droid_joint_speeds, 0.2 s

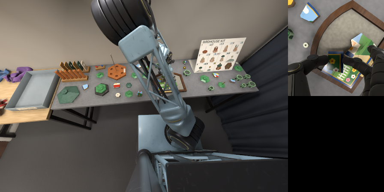R joints -52 39 -56 130 46 25 110, 576 -19 74, 13 -23 -96, -84 -54 2, 35, tips 0 -31 158, 30 95 176, 0 27 160, -30 95 176. Torso joints 472. Base. Head -2 63. Camera 3 202 804, 45 -1 -89, -3 -100 0

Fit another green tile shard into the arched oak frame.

[0.35, 0.01, -0.12, 0.22, 0.17, 0.02, 0.14, 0.87, 0.000, 0.000, 0.000, 0.000, 0.000, 0.000, 0.000, 0.000, 0.000, 0.000, 0.000, 0.000, 0.000, 0.000, 0.000, 0.00, 0.00, 0.00]
